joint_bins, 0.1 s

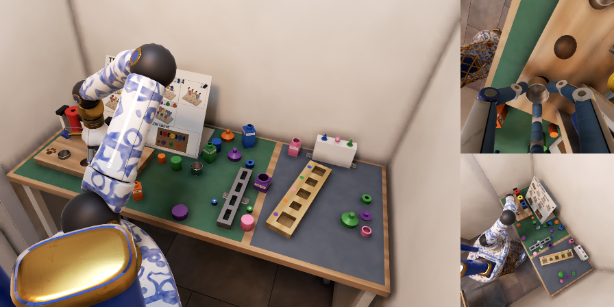R joints -125 -45 -115 117 -53 54 81, 465 -34 77, 1 1 -100, 75 -66 0, 36, tips 0 -26 146, 22 13 146, -23 13 146. Torso joints 533. Base. Camera -436 -75 838, 69 -31 -66, -38 -93 5

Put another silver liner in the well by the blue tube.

128 127 127 127 127 128 128 38 128 128 128 128 128 128 128 128 128 128 128 128 128
